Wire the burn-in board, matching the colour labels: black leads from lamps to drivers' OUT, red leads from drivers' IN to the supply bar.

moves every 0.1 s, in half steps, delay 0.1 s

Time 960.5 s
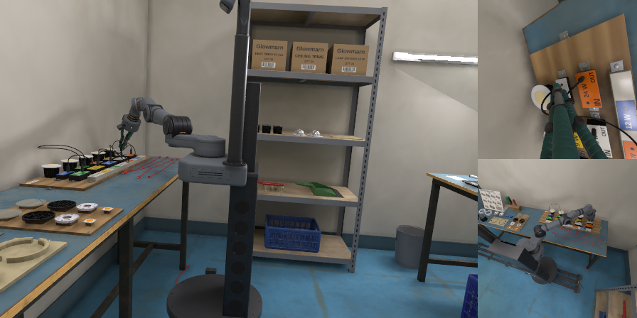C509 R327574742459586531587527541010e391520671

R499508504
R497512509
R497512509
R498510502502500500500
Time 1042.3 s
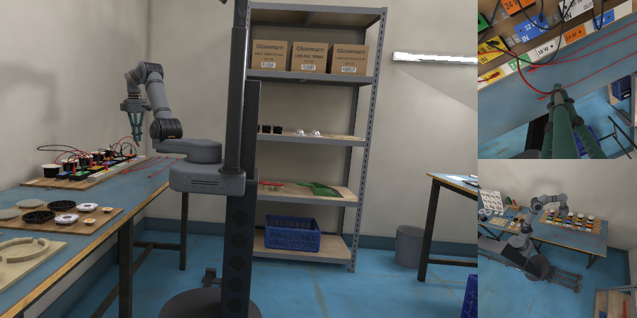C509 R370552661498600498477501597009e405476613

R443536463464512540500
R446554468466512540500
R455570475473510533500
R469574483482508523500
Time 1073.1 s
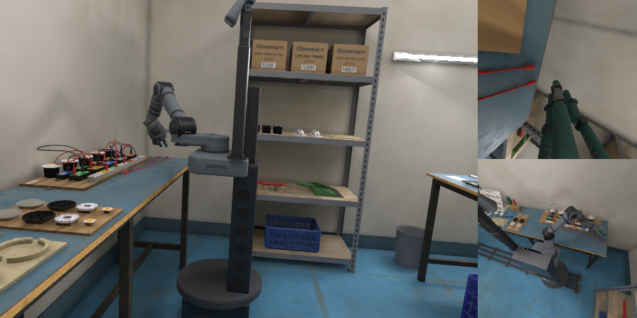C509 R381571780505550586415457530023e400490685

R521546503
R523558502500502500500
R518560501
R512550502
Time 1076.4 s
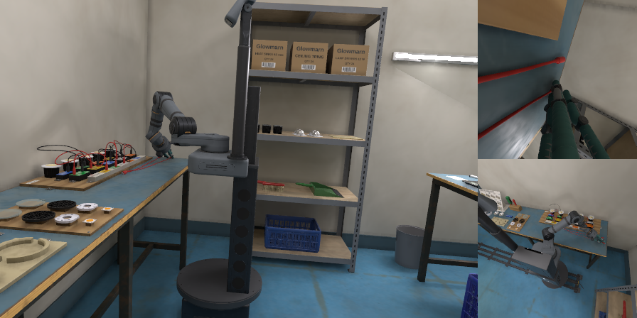C509 R391589780515550585419457540024e398502691

R500508498
R500508500
hold
hold
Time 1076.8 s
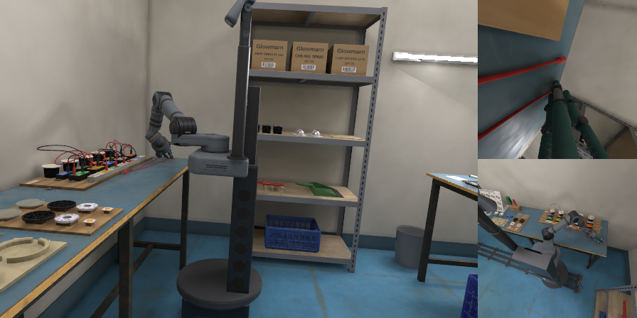C509 R391589779515550585419456540023e398502691

R500510500500500500490
R500512500500500500490
R498512500498500498490
R494510503498498500482
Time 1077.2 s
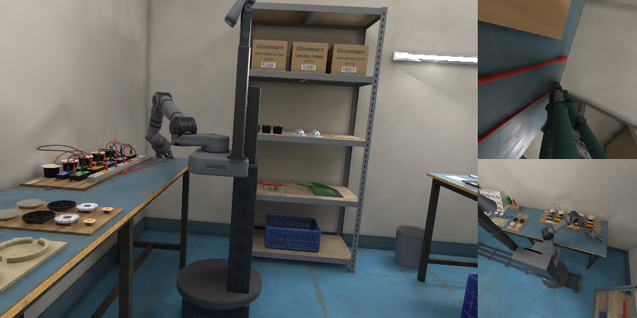C509 R392590779516549586419456540014e398503691

hold
R496502503498498500500
R507480503494500501500
R523452504492504503500
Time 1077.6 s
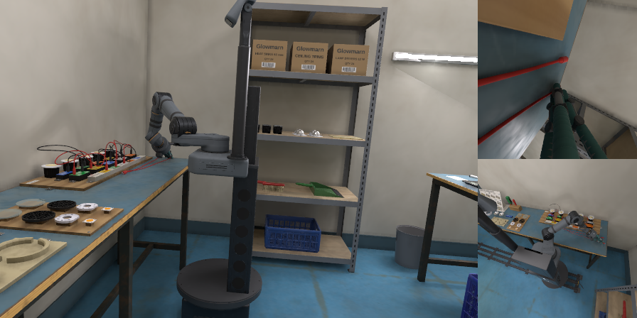C509 R392589779516551585419457541010e398501691

R556428505490508504500
R582422507488512502500
R601436510488514502500
R611450512490516502500
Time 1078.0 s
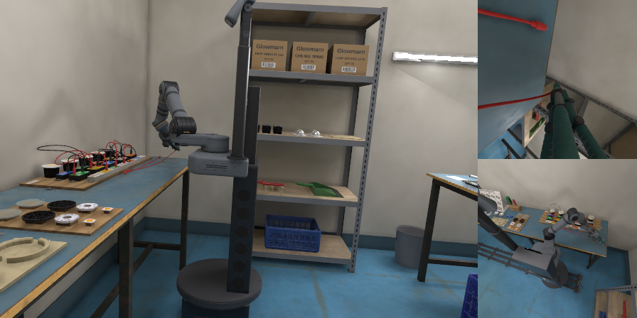C509 R408573780521558579424459550010e410485689

R617458511490518502500
R619460509490520504500
R619458511490520504500
R607454509488520504500
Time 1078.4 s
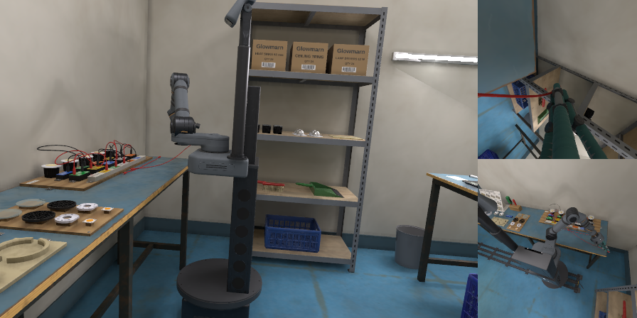C509 R434564783530564571433461563010e423475690

R561448500485522507500
R509446490483522507500
R473448482483522509500
R434452470484520511500
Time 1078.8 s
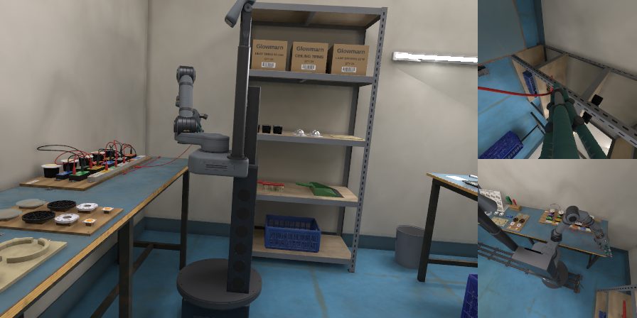C509 R440552781536573558447466577010e427467690

R402460459484520511500
R385464452484522511500
R380470451482522513500
R382476448479524518500
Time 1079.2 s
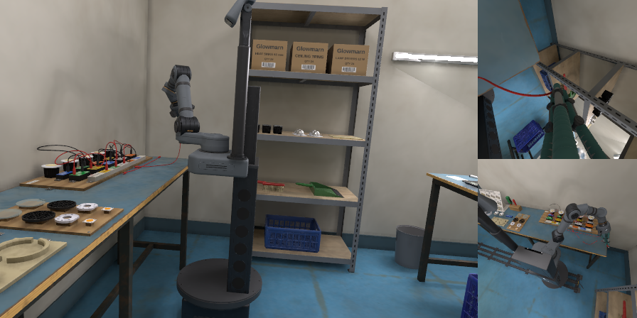C509 R421544773538581544461471587010e421468690

R383480444478526524500
R387488440476528528500
R392492437475530532500
R399496438473532535500
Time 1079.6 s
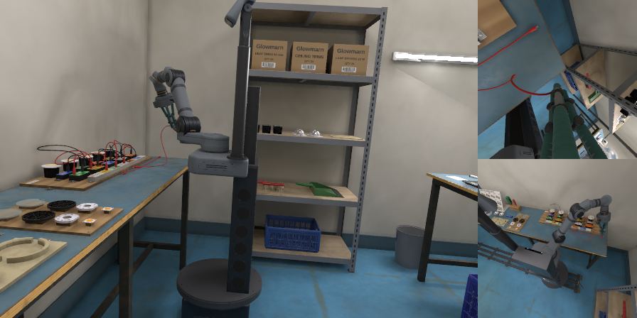C509 R394540759526594520487483598010e411474698

R403500439476532536500
R405504441478530538500
R405508439480532540500
R407516442484532539500
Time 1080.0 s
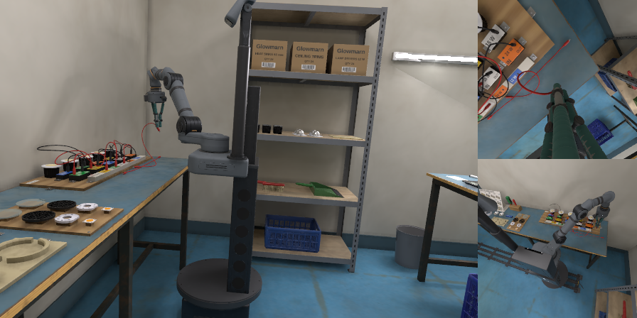C509 R373540747501600501513499599010e409477701

R410526446486532541500
R415542449488534540500e505492442
R419558452492534540500e502496437
R422576456496534539500e502500437
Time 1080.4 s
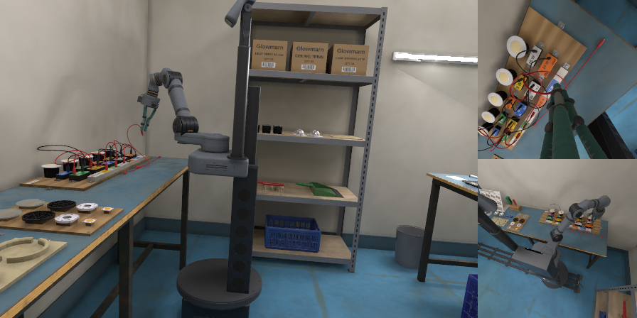C509 R355549736470595496534515593010e409475691

R431586463498532535500e497510446
R451586472500524526500
R468576481501516516500
R482562487499510508500
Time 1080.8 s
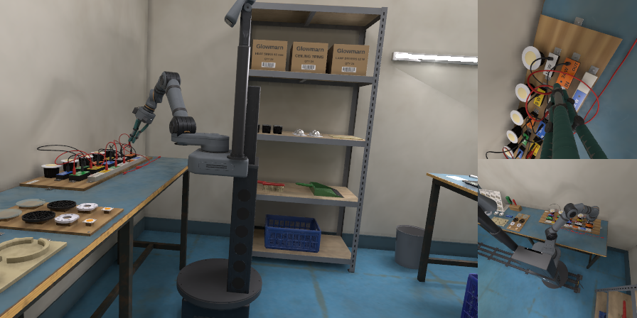C509 R343566731451587502546524585010e408478684

R490544489501506504500
R495524493500502502500
R499508496
hold
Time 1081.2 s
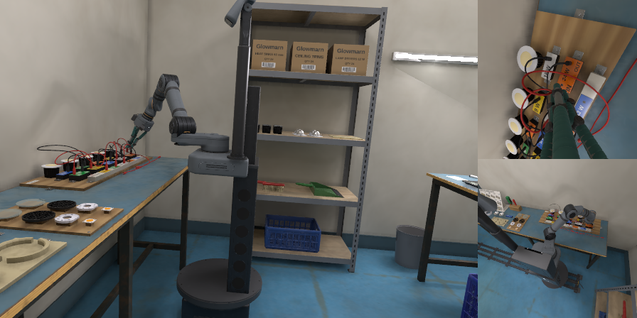C509 R342572730449586504548525584010e407480683

hold
hold
hold
hold
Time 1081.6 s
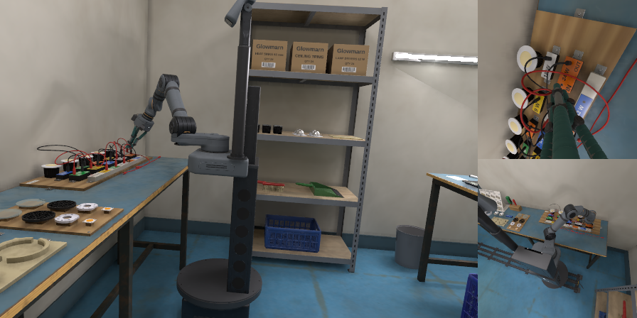C509 R342572730449586504548525584010e407481683

R498500498
hold
hold
R500502500
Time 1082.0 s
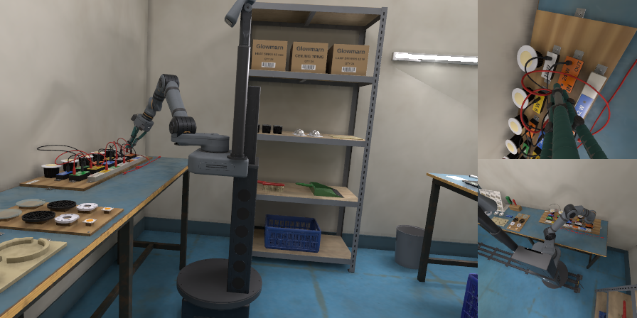C509 R342572730449586504548525584010e407481683

R504506497
R505510495498500500500
R502512498
R498512502
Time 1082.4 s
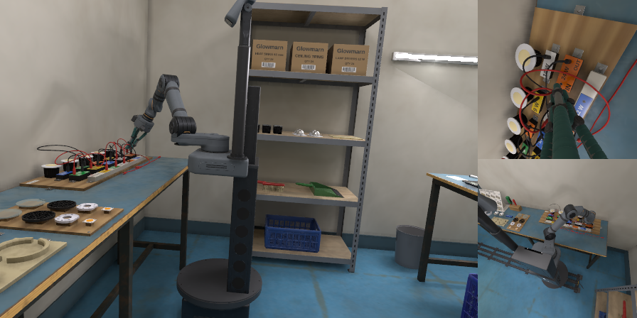C509 R342574729449586503548526584010e407481684

R495510505
R495510505
R498510502
R502510500
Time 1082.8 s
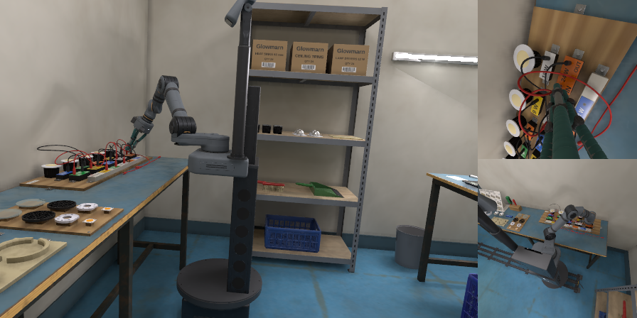C509 R341575730449586503548526584010e406482685

R502510498500500498500
hold
hold
R500522498
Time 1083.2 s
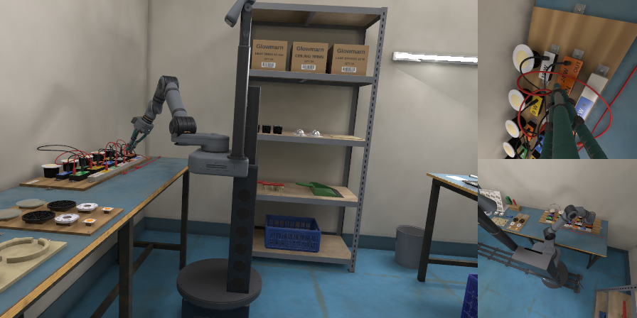C509 R341576730449586503548525584010e406483685

R500534498
R500532498
R500528498
R498516498
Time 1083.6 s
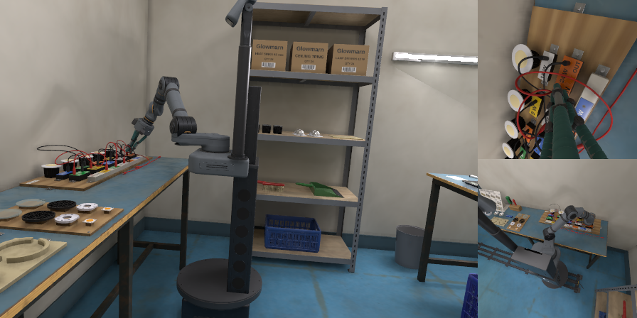C509 R342577730447585503547526584009e406484685

R498502498
R498498498
hold
hold
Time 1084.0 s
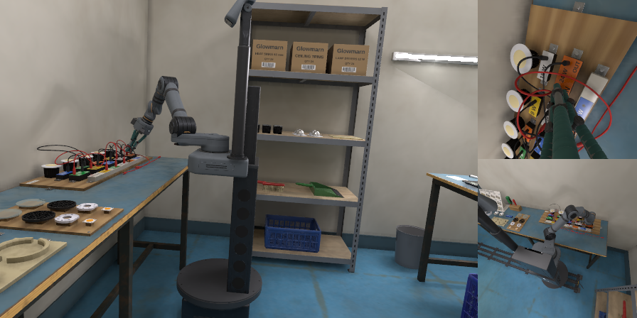C509 R341577730450587503548525584009e406483685

R500500498500500500514
hold
hold
hold
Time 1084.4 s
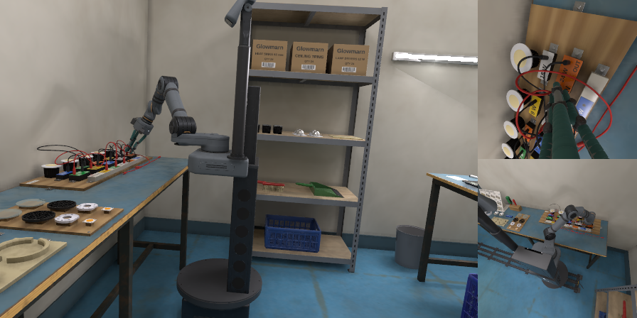C509 R341577729450587503548525584023e406483685

hold
hold
R506486499500504498500
R520464497499508494500
R533442491498516486500
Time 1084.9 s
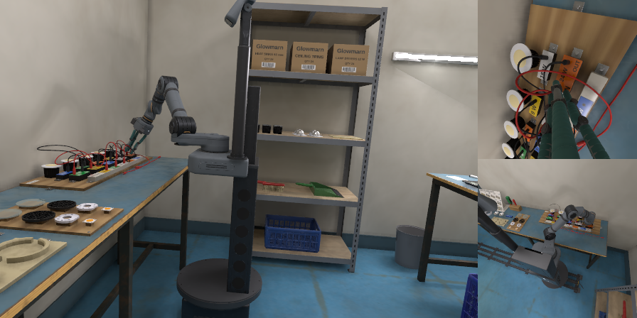C509 R342575729451587504550525583024e407480683

R542426483496528476500
R539428479493538469500
R533440478491542467500
R527456481489544467500
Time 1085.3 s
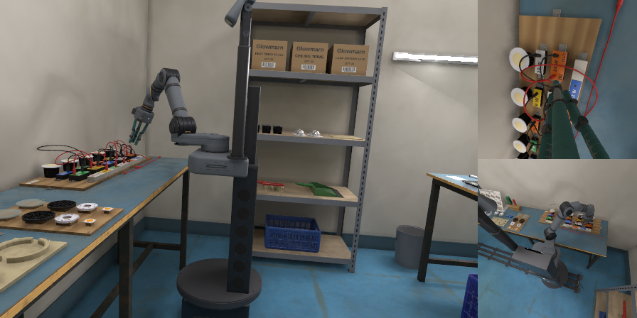C509 R351560725469595509571517568024e408473674

R527464479485544468500
R527470477483544468500
R528478473481542471500
R529488467477542473500
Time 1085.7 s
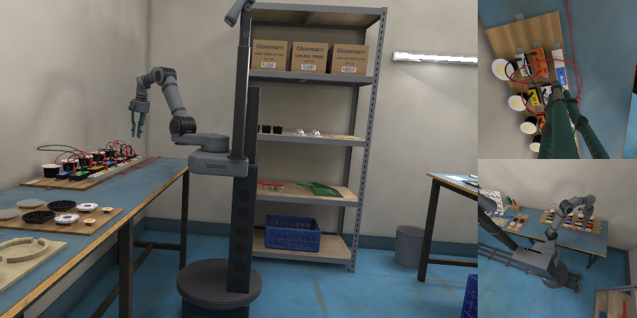C509 R357552721494600504592504540024e403474677

R528496463473542474500
R528502463472544476500
R526508461472542478500
R524512460470542481500
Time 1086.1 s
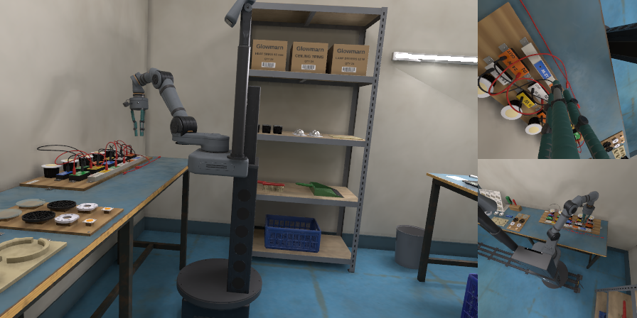C509 R363551713510598485599491509024e398479685

R522514460469542485500
R522518462467542487500
R520520462466542489500
R517524465466542491500
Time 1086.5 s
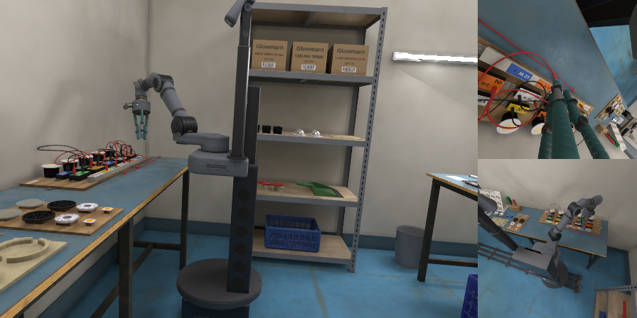C509 R368554704512590459596479481024e399482693

R513530467467542495500
R511532468465542498500
R511534468465542500500
R511536470466542504500e532528523
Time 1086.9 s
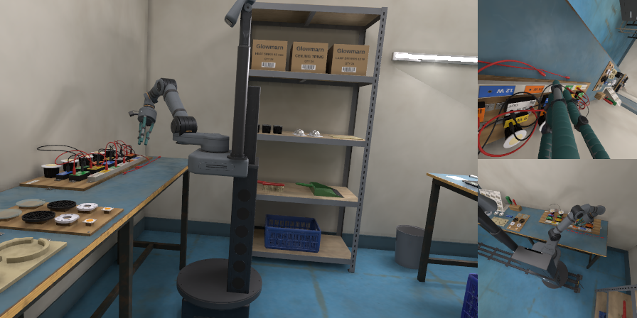C509 R370561697497576435585467459024e404486699

R509536470469540507500
R510534472471538507500
R509528478477532506500
R507522483483524507500
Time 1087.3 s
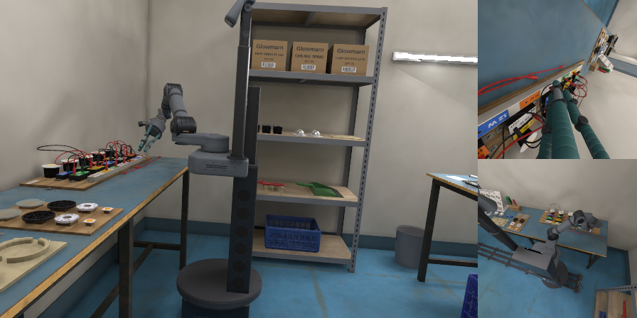C509 R373569690472558423572459444024e412492703

R506514487489516506500
R503510491492510503500
R502504498
hold
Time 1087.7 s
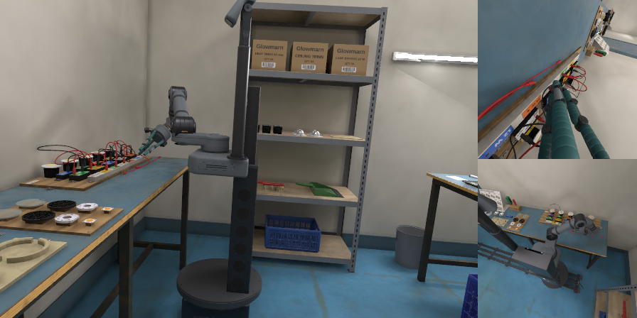C509 R373572688461550422567457439024e415494705

hold
hold
hold
R491524506
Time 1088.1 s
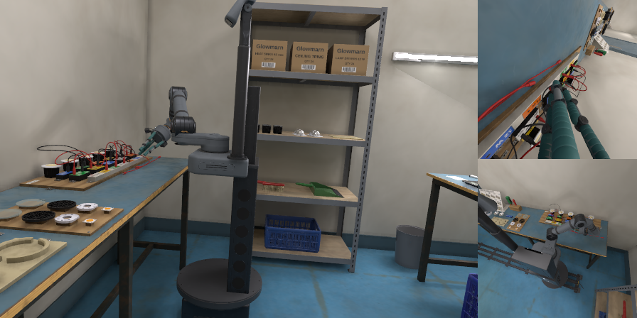C509 R373571688462550422567457439024e415494705

R482548513500502500500
R480558513
R484558511
R491548508
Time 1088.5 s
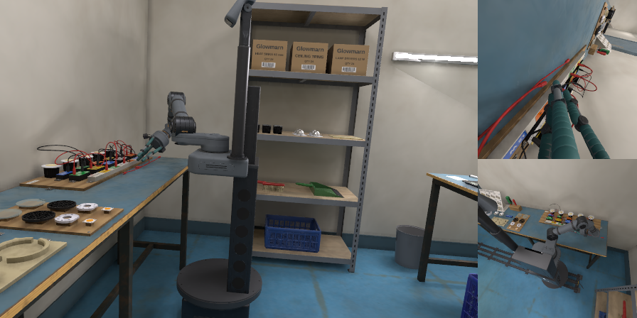C509 R370583690461549422566456439024e412503710

R495538505502502500500
R498526502
R500518500
hold
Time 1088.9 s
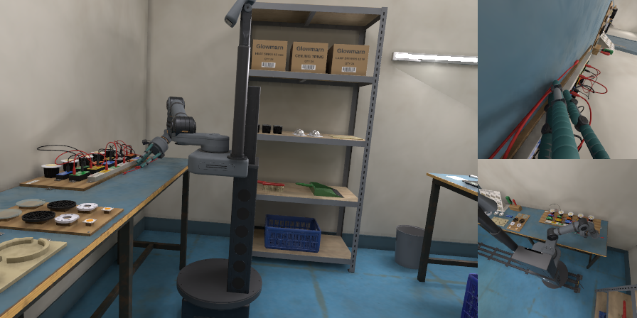C509 R369589691461549423566456439024e411508712

R500508500
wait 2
R498508500502500500490
R498508500502500500490
R498508500502500500490
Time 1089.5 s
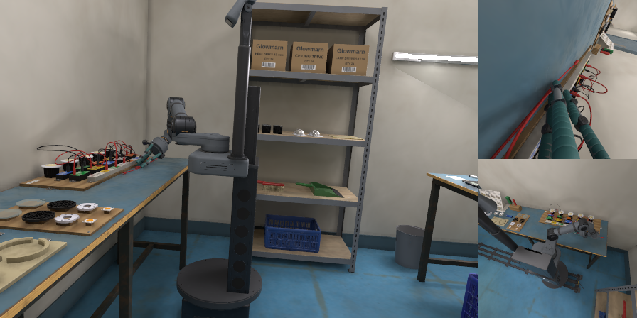C509 R369589691461549422566456439020e411508712

R496504501502500500483
hold
hold
hold
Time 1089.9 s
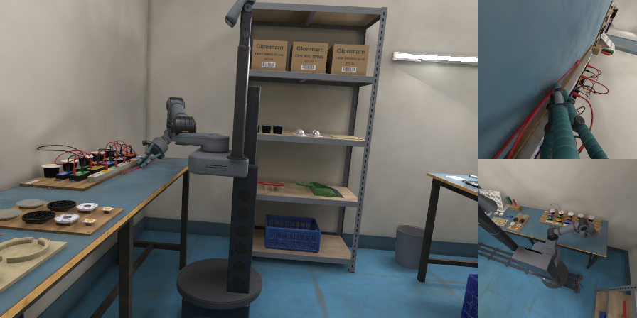C509 R369590691461550423566456439011e411508712

hold
hold
hold
hold
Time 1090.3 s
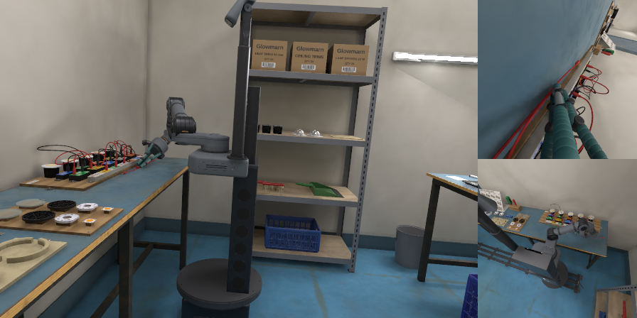C509 R369590691461550423566457439010e411508712

R500482500506496497500
R502460500513490494500
R504448497517486493500
R503450495515486493500
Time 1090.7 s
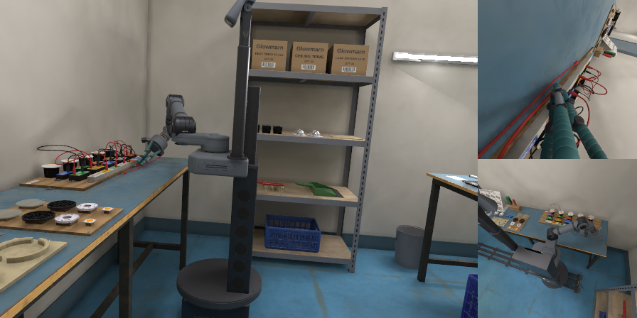C509 R369584691466557425567459439010e410499706

R502470498509490494500
R500490500
hold
hold
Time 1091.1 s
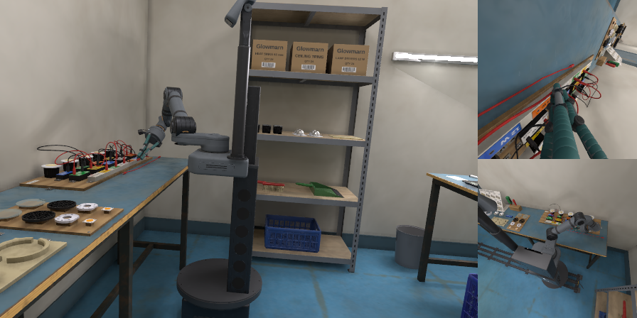C509 R369578691472562427570461440010e409496703

hold
hold
R496488501510496496500
R490474504521492492500
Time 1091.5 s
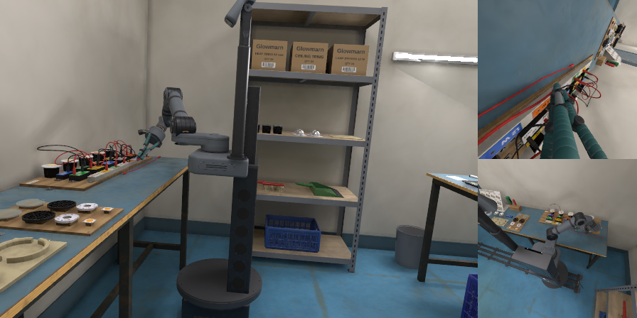C509 R369578691473564428570461440010e408494702

R486462502537488488500
R482454503544484487500
R480448503550482486500
R481452505551482488500
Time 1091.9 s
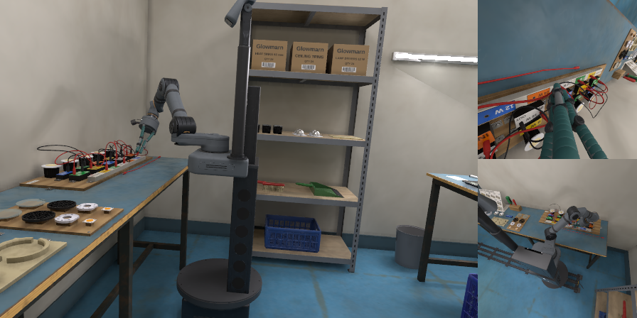C509 R366568692487586450574474437010e405482684

R483460505551482490500
R483468507549484492500
R483478507549484492500e502484411
R483488507552484494500
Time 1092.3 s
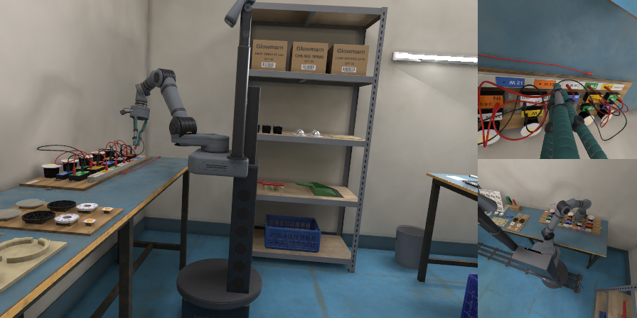C509 R362561693498599485580492441010e405475665

R483494507552482496500
R485500507552482497500
R485510509553484499500
R485518509551484502500
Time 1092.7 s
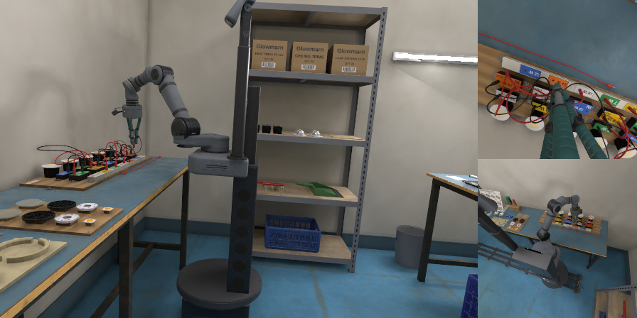C509 R359560695500598520587510451010e406474651

R487536506543486503500
R489554506535488502500
R494554503522492500500
R498544500512496500500
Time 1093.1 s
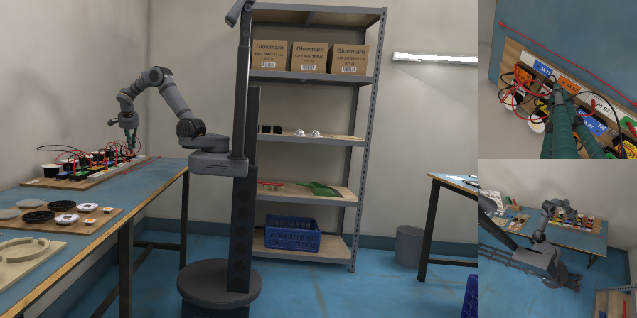C509 R355570696495587549591524466010e406478638

R500526502
R502510502
hold
hold
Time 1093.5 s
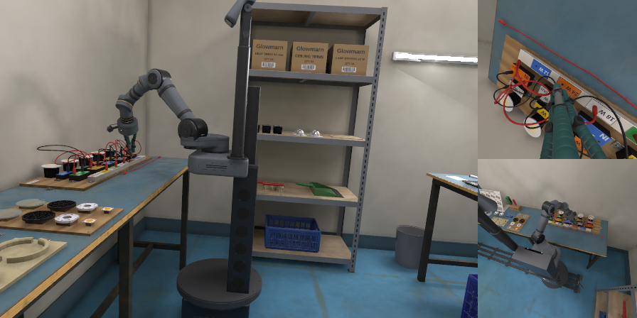C509 R356573696494586550591525467010e405479637

hold
hold
hold
R502500502
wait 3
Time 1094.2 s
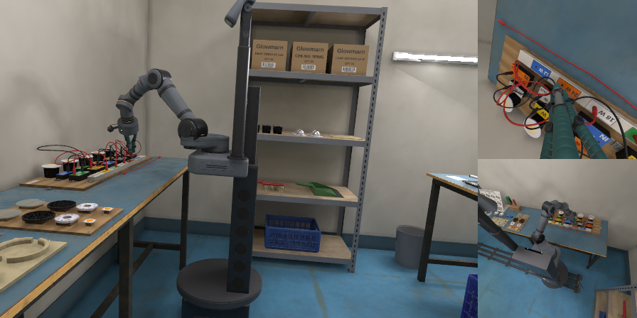C509 R356573697495586550591525467010e406479638

hold
R497508496500500502500
R495514493501500504500
R497512496
R502510502
